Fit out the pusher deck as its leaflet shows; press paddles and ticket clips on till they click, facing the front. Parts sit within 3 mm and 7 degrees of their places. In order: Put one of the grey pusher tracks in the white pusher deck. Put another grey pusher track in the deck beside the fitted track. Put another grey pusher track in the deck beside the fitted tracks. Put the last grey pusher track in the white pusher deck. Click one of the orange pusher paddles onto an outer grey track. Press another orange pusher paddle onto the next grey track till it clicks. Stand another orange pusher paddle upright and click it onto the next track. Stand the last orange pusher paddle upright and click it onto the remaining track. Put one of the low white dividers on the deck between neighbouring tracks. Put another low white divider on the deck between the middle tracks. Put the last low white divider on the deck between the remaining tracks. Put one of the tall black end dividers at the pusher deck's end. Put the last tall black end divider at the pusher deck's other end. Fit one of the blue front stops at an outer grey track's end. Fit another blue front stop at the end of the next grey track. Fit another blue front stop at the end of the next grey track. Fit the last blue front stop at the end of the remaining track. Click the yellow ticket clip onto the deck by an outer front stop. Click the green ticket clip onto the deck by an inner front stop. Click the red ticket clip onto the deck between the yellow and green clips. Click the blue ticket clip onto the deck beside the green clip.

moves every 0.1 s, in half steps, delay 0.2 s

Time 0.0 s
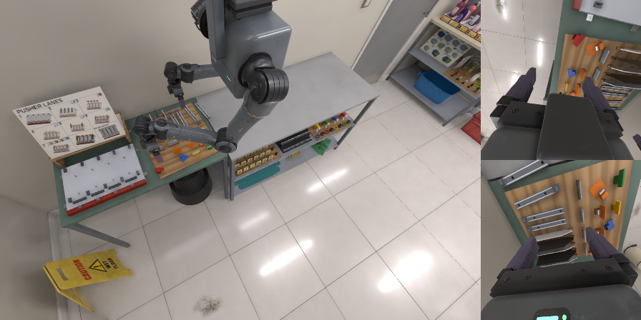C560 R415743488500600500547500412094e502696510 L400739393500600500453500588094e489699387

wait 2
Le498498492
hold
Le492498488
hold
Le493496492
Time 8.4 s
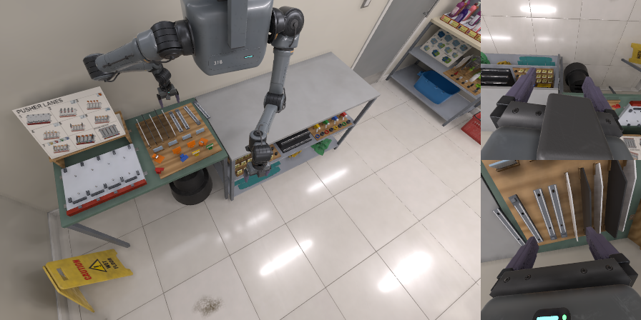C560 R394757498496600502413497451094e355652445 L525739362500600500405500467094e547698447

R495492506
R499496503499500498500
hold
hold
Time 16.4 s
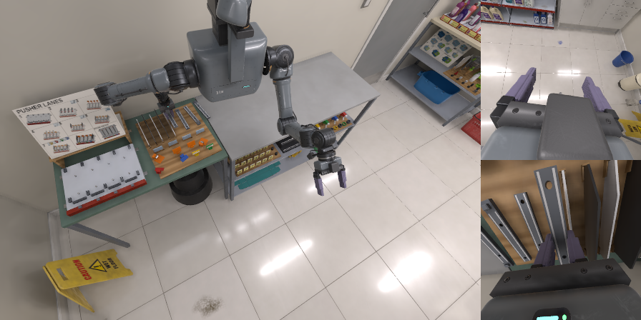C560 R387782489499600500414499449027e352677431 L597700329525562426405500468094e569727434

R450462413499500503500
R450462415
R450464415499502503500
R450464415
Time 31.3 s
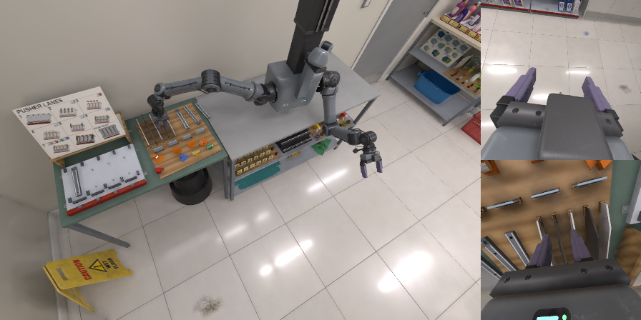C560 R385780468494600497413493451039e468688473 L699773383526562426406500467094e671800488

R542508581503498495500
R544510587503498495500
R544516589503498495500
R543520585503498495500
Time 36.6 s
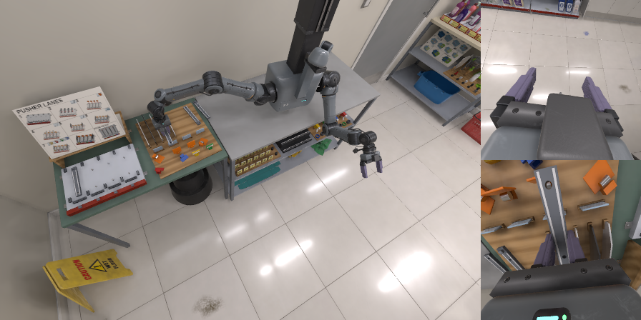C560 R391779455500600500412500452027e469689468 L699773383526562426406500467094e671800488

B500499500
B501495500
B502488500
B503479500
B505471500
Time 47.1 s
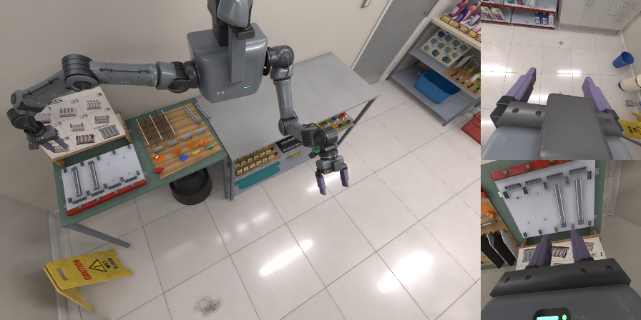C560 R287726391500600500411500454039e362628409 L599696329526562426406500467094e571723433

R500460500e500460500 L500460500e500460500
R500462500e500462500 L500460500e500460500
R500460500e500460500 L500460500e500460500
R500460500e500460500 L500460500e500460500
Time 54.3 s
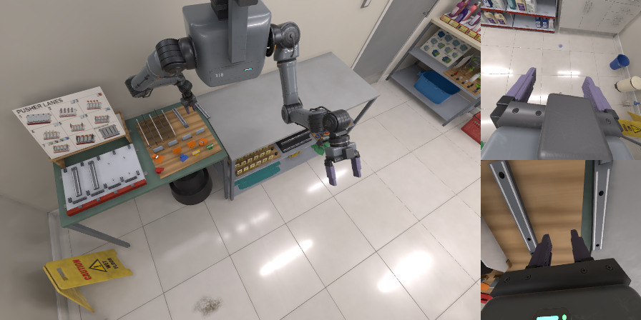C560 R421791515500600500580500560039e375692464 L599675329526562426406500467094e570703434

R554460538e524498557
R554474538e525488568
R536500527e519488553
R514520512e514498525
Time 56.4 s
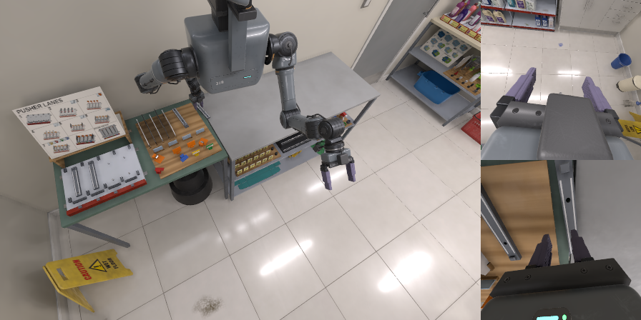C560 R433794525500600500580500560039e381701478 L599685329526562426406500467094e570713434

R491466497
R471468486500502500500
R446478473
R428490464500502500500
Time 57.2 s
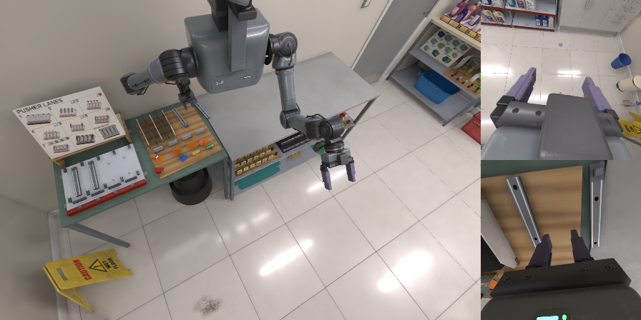C560 R414787515500600500581500558039e367692464 L599685329526562426406500467094e570713434

R441516470500502500500
R463524482
R485530492
R497520499
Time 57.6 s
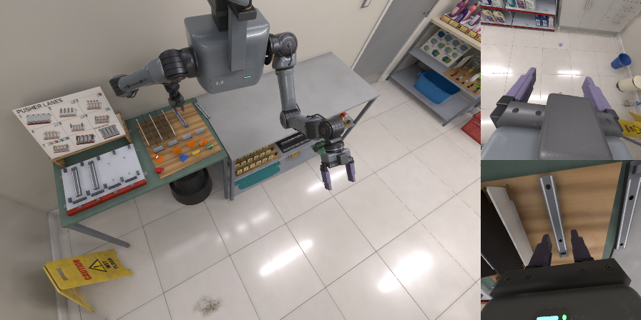C560 R401791509500600500582500557039e362687455 L598685329526562426406500467094e570713434

R500506500
hold
hold
R501518502
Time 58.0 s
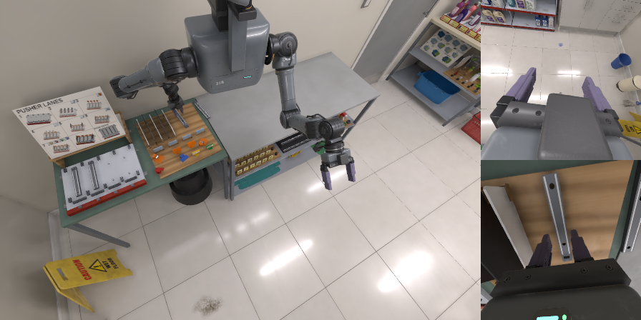C560 R400794509500600500582500557039e362688455 L598685329526562426406500467094e570713434

R501534502
R503540501
R500538500
R500530500
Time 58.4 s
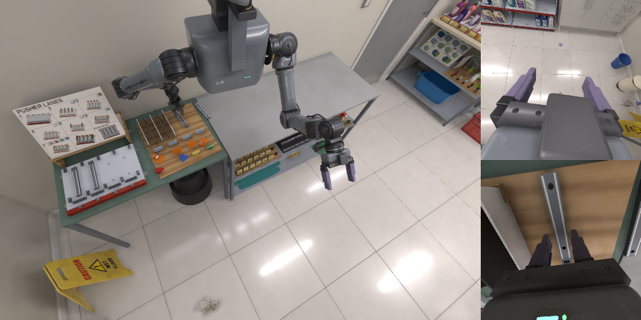C560 R400800509500600500582500557039e364691457 L599685329526562426406500467094e570713434

R500522500
R500512500
hold
hold
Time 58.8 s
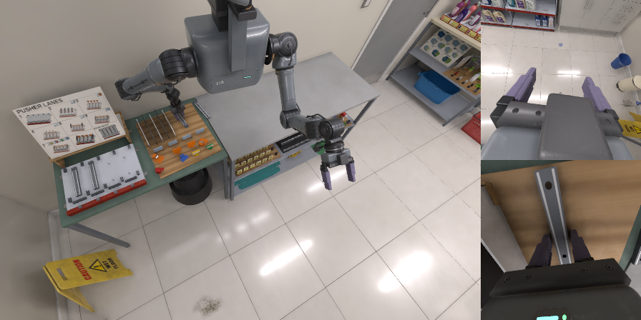C560 R400805509500600500582500557039e366693457 L599685329526562426406500467094e570713434

R500500500500500500461
R500500500
hold
hold
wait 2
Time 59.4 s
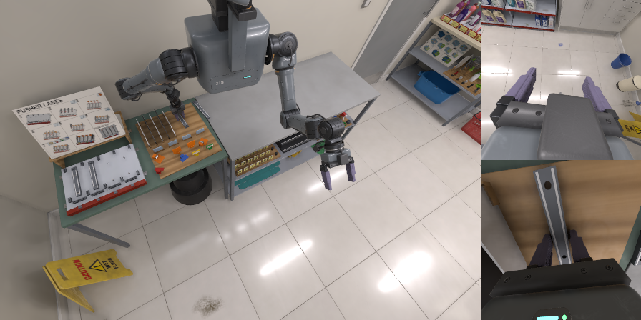C560 R400805509500600500582500557028e366693457 L598685329526562426406500467094e570713434

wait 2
R500474500e495494491
R500446500
R494424495
R488412489500498500500
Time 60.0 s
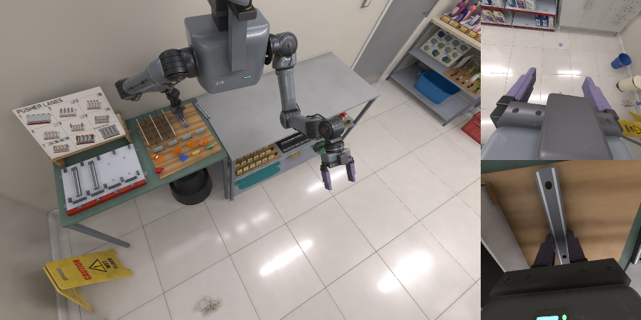C560 R400801509500600500582500557027e364691456 L599685329526562426406500467094e570713434

R474416470498488501500
R460428454497478499500
R457448450499470498500
R460470454500466500500
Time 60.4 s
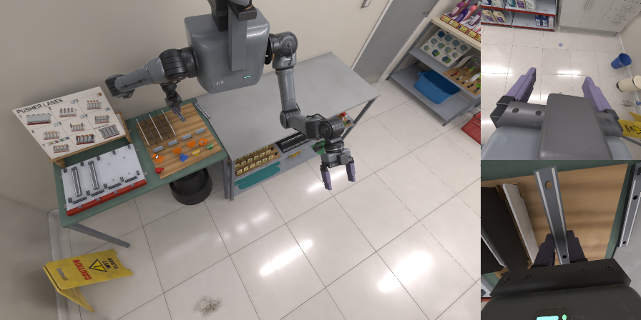C560 R396783504500600500578500562027e357679448 L599686329526562426406500467094e570713434

R464482459500464500500
R465486461500462500500
R464490459500462500500
R464494459500464500500
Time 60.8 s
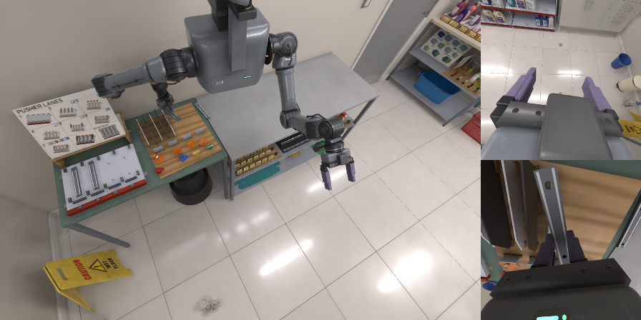C560 R387776494500600500559500581027e354671437 L599685329526562426406500467094e570713434

R464496459500464500500
R464498459500464500500
R465500461500462500500
R464500459500462500500
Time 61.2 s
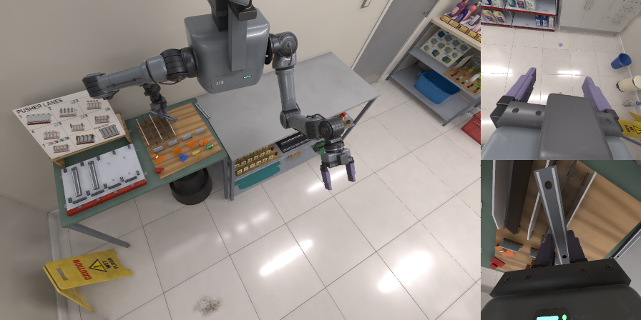C560 R379775485500600500533500594027e353663428 L599685329526562426406500467094e570713434

R464500459500464500500
R464500459500464500500
R464502459500464500500
R464502459500464500500
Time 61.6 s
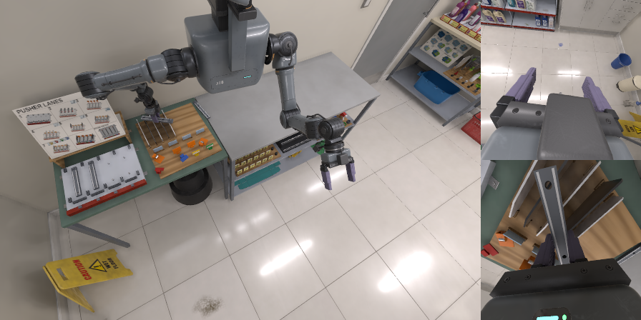C560 R371775476500600500504500600027e353656421 L598685329526562426406500467094e570713434

R465500461500462500500
R465500461500462500500
R464500459500464500500
R464500459500464500500
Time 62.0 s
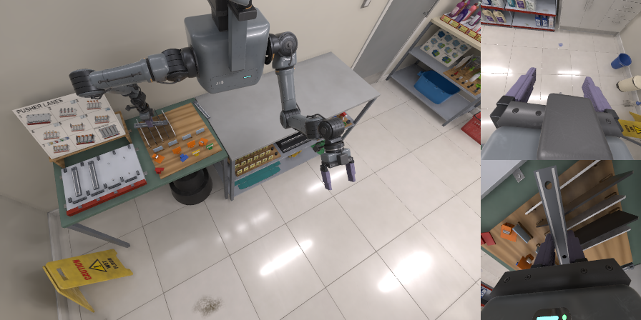C560 R363775467500600500475500597027e354649417 L599685329526562426406500467094e570713434

R464502459500462500500
R464502459500464500500
R464500459500464500500
R464500459500462500500
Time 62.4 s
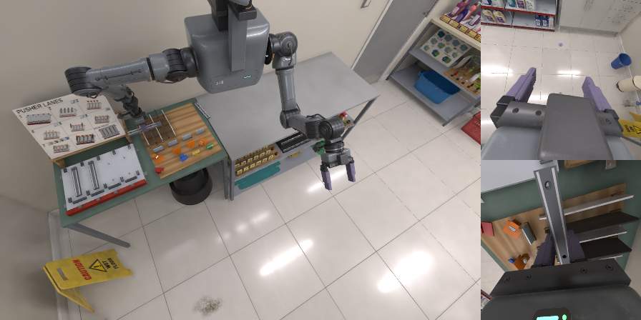C560 R355776457500600500449500586027e355644413 L599685329526562426406500467094e570713434

R464500459500462500500
R464502459500464500500
R464502459500464500500
R464500459500464500500
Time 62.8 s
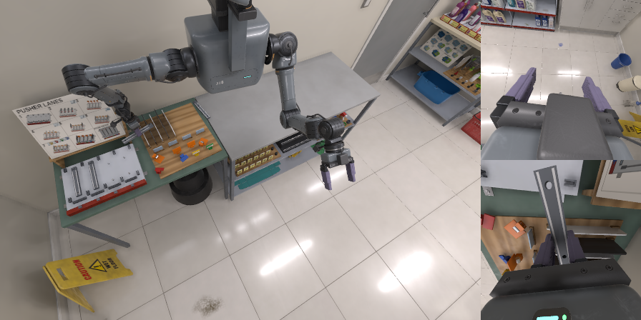C560 R347776448500600500426500567027e356641411 L599685329526562426406500467094e570713434

R464500459500464500500
R464500459500462500500
R464500459500462500500
R465502461500464500500
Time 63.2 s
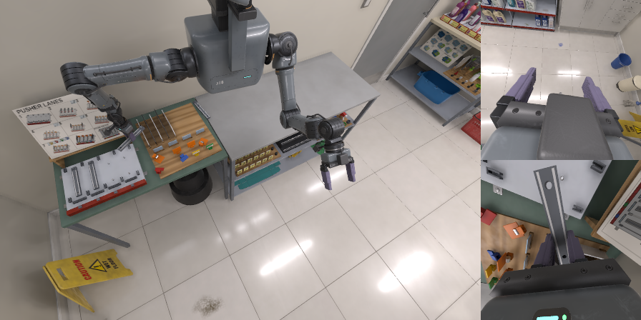C560 R339776439500600500410500544027e356639410 L598685329526562426406500467094e570713434

R465502461500464500500
R464502459500464500500
R464502459501462502500
R464502459498462501500
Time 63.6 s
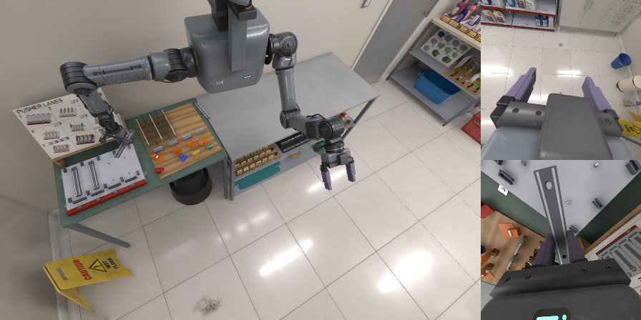C560 R331776430500600500401500516027e357639409 L599685329526562426406500467094e570713434

R465504461500464500500
R465506461500464500500
R466508458500464500500
R462510457501464502500
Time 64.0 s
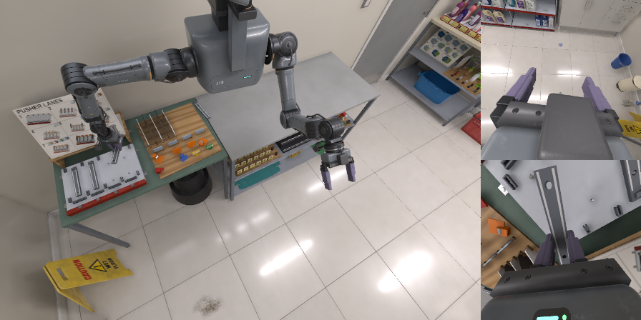C560 R323777420500600500401500487027e357640409 L598685329526562426406500467094e570713434

R455518449500464500500
R451530442500468500500
R454548447498480501500
R467562460498492501500
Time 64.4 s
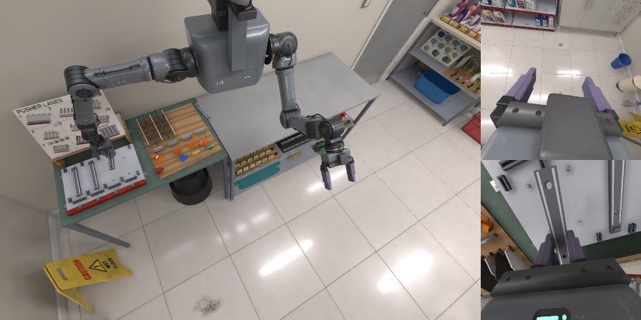C560 R314781410500600500408500460027e355648412 L599685329526562426406500467094e570713434

R483562480501498502500
R495552491
R499530498
hold
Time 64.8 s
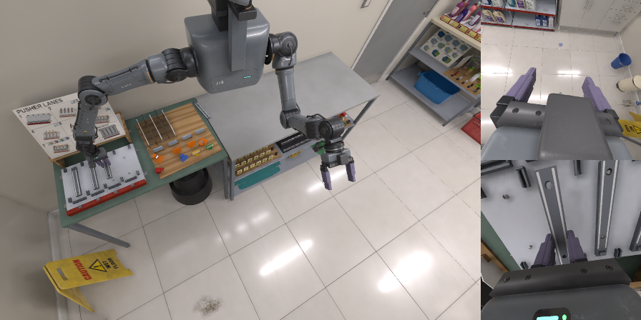C560 R308793403500600500411500454027e356664418 L599685329526562426406500467094e570713434

hold
hold
R501510497499498498500
R501520496
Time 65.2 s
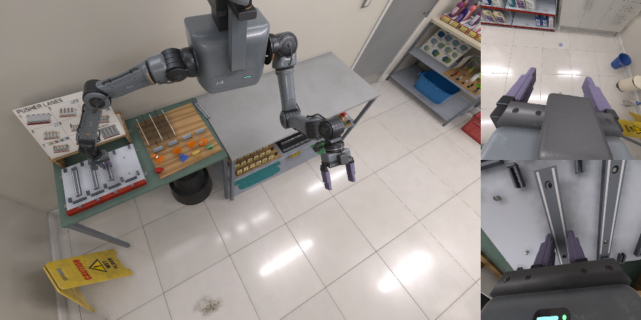C560 R308796403500600500411500454027e356666418 L598685329526562426406500467094e570713434

R502524499
R500520500498500501500
R500516500
R500516500
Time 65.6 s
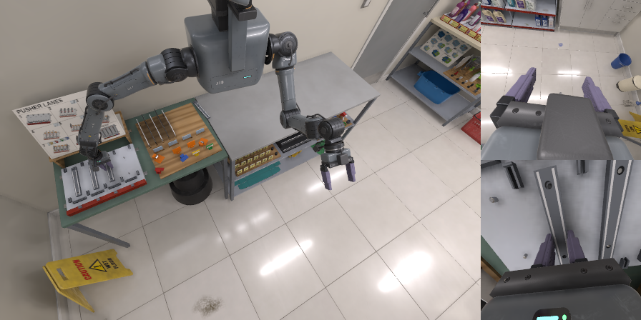C560 R308800402500600500412500453027e357672419 L599685329526562426406500467094e570713434

hold
hold
hold
hold
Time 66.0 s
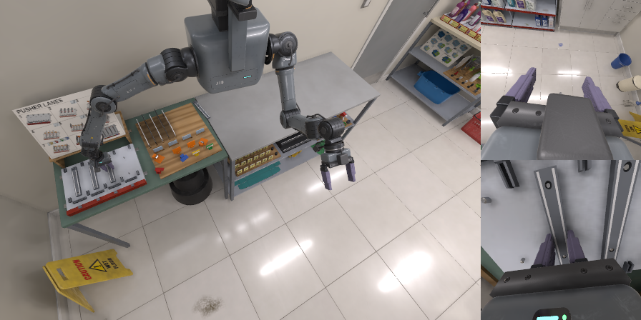C560 R308802402500600499412500453027e358674420 L599685329526562426406500467094e570713434

hold
R502502499500500500512
hold
hold
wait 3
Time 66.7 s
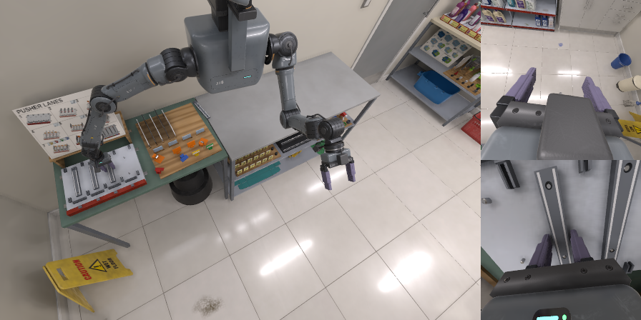C560 R308803402500600499412500453039e358674420 L599685329526562426406500467094e570713434

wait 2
R498494501 L500496500
R498482501e501482497 L500482500e499482498
R500466500e501468497 L500466500e500464500
R501454497e500456500 L499454498e502456499
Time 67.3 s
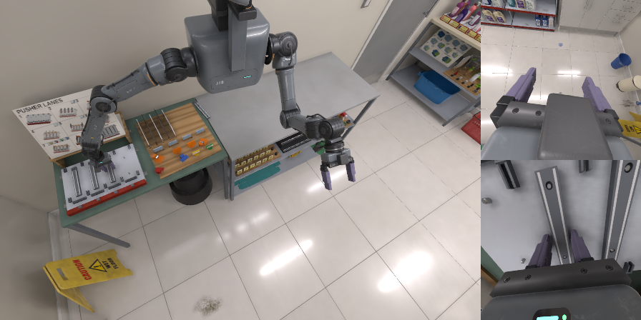C560 R308802402500600499412500453039e358672419 L599685329526562426406500467094e570711433

R502452499e497450499 L500452500e503456497
R500454500e497452499 L501454502e503456497
R499464498e503466501 L500464500e498462501
R500480500e505484503 L500480500e495474506
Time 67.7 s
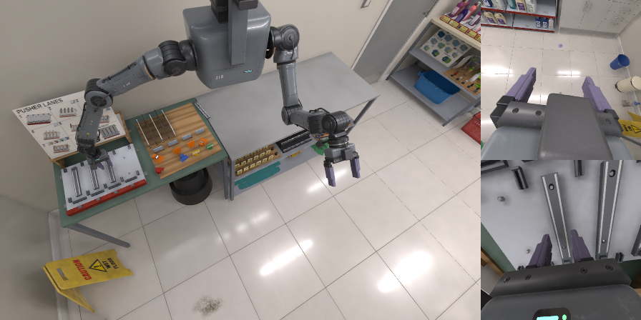C560 R308791402500600499412500453039e357661419 L599674329526562426406500467094e571701433

R501494502
L500500500
hold
hold
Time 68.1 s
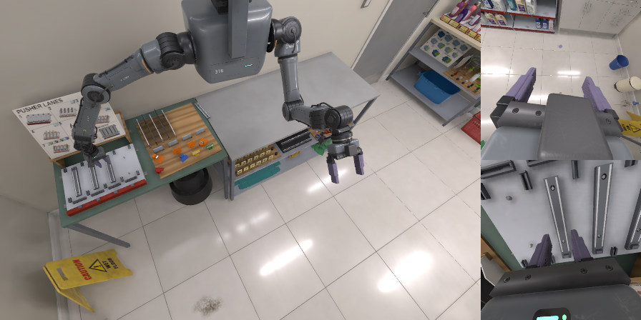C560 R308788402500600499412500453039e358659420 L599671329526562426406500467094e570698434

hold
R503476501
R506454506
R522448524
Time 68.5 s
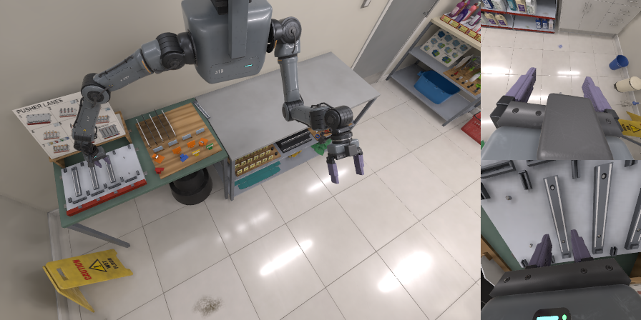C560 R308787402500600499412500453039e357656419 L599671329526562426406500467094e570698434

R549458550
R564474566499498498500
R570486570
R574496575500498500500
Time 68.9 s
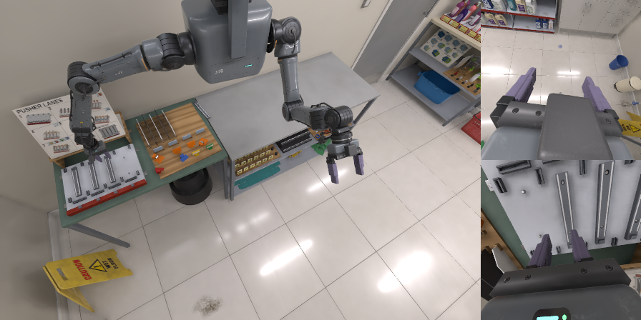C560 R315777410500600499412499453039e355639415 L599671329526562426406500467094e570698434

R576500575
R575504573501496497500
R571504574
R573506574500498500500
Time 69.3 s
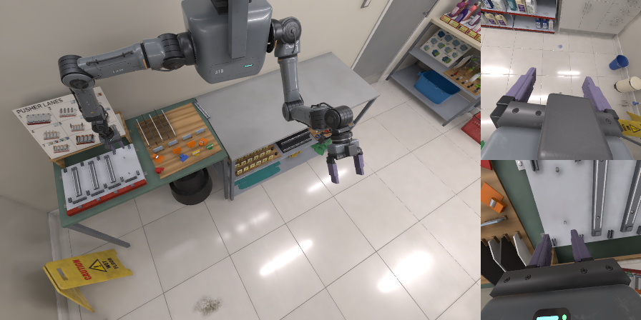C560 R332776426500600499413499452039e355635413 L599671329526562426406500467094e570698434

R574508575500496500500
R573508574
R573506574500498500500
R574506575500498500500
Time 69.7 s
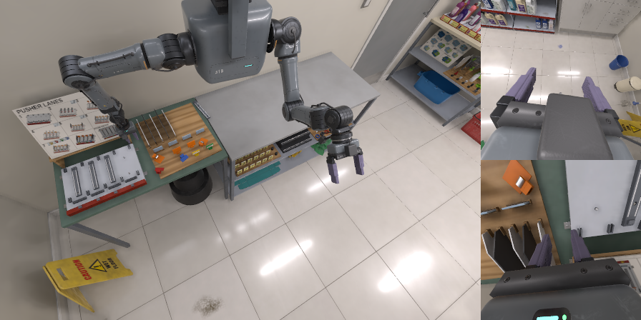C560 R348777443500600500414500449039e354638416 L599671329526562426406500467094e570698434

R574506575500496500500
R573506574
R573508574500498500500
R573508574500496500500
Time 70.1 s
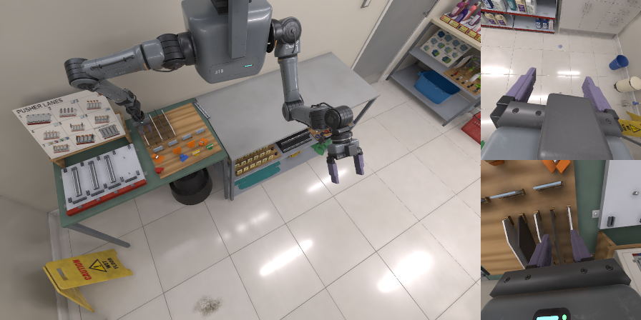C560 R365779460500600499415499447039e353646423 L599671329526562426406500467094e570698434

R574506575
R573506574500498500500
R573506574500496500500
R573506574
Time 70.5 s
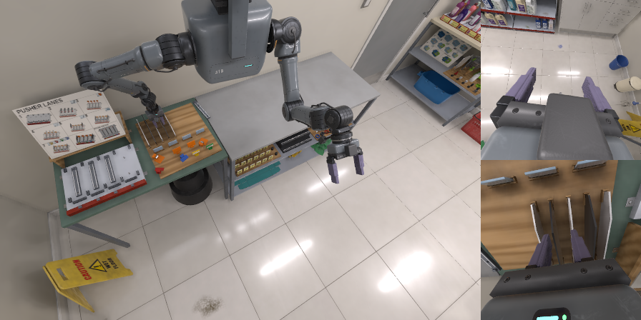C560 R381780476500600500416499445039e354656435 L599671329526562426406500467094e570698433

R573508574500498500500
R573508574500496500500
R576506575e534552569
R573506574500498500500
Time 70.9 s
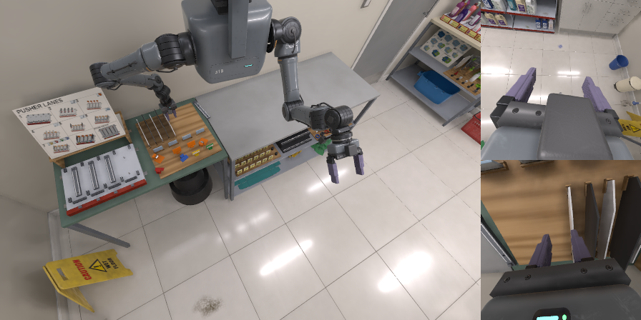C560 R398782493500600500418500443039e359667451 L599671329526562426406500467094e570698433

R574508571500496500500
R574508575
R573510574500498500500
R573514572500498500500
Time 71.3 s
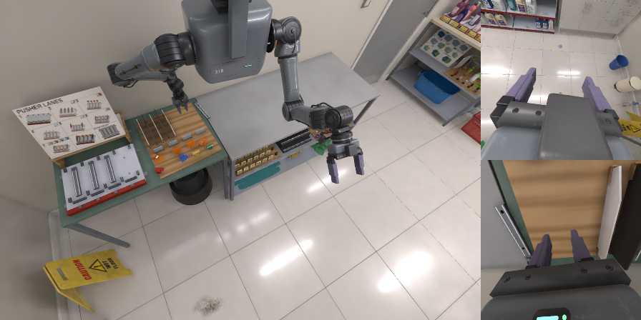C560 R414783510500600500419500441039e369678467 L599671329526562426406500467094e570698434

R570520570500498500500
R564528564
R552534553
R533540532
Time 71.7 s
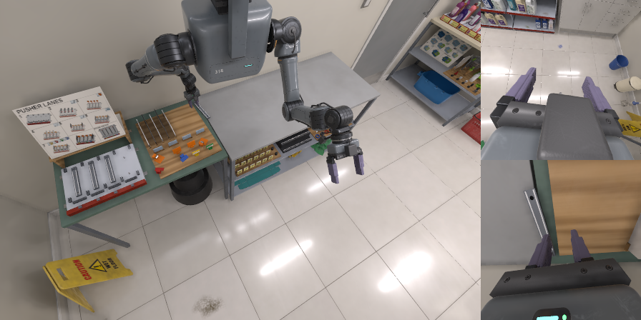C560 R430787526500600500420500440039e383684483 L599671329526562426406500467094e570698434

R512542513
R501528502
hold
hold
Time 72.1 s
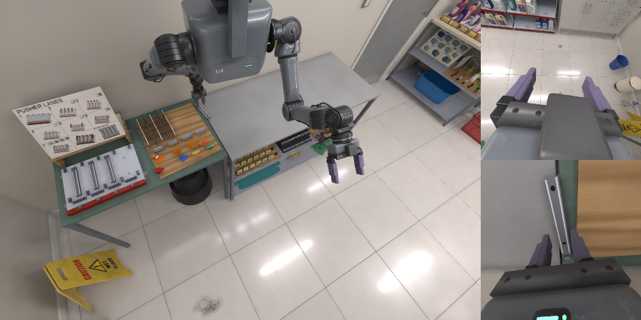C560 R436796532500600499420499440039e391688487 L599671329526562426406500467094e570698434

hold
R498516501
R498534501
R500540500
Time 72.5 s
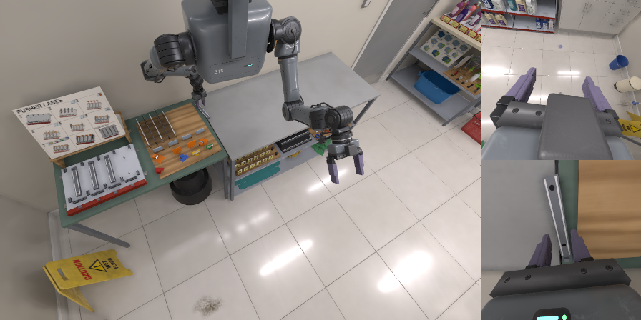C560 R436797532500600500420500440039e392688487 L599671329526562426406500467094e570698434

R498538501502498499500
R500530500
R500520500500500500500
R501510502
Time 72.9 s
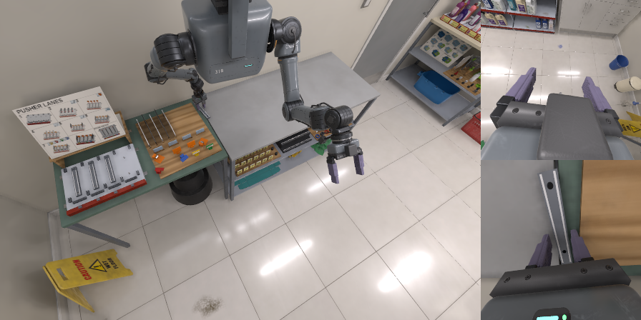C560 R436805532500600500420500439039e396691487 L599671329526562426406500467094e570698434

hold
hold
R498500501500500500461
hold
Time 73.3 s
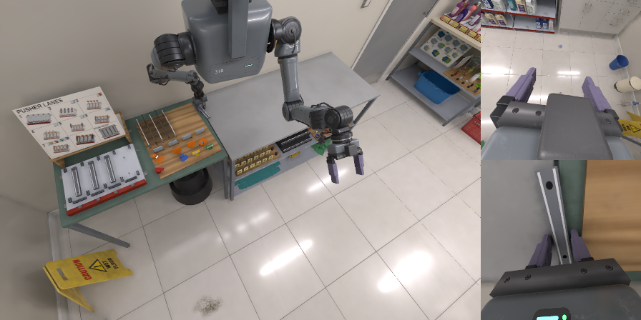C560 R436807532500600500420500440039e397692487 L599671329526562426406500467094e570698434

R500500500
hold
hold
hold
hold
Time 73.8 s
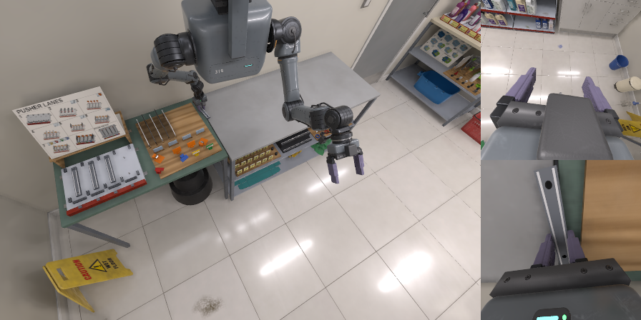C560 R436807532500600500420500440027e397692487 L599671329526562426406500467094e570698434

hold
R500474500
R499448498
R489428491
R480420477
R464428457
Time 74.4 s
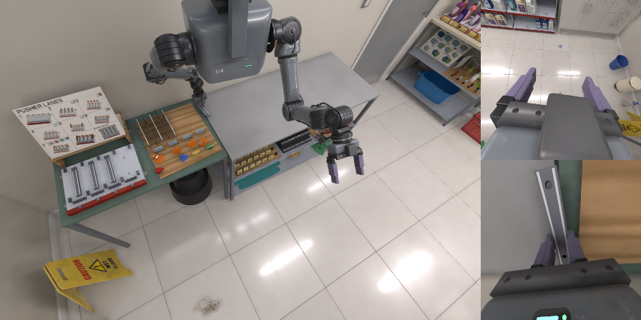C560 R435797531500600501420500440027e390688485 L599671329526562426406500467094e570698434

R447442437500502500500
R438460423
R435474418497504499500
R434484416497504499500
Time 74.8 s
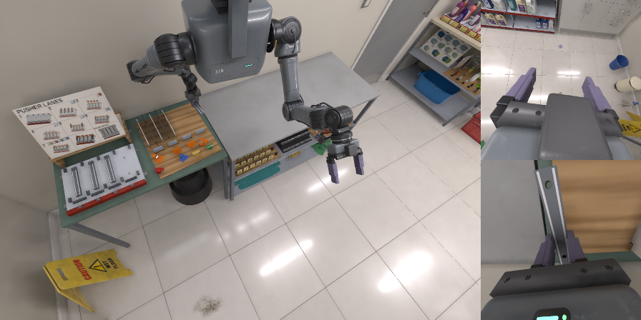C560 R425784519500600501420501440027e374681474 L598671329526562426406500467094e570698434

R432490416500504500500
R432494416
R433496418500502500500
R432498416500504500500
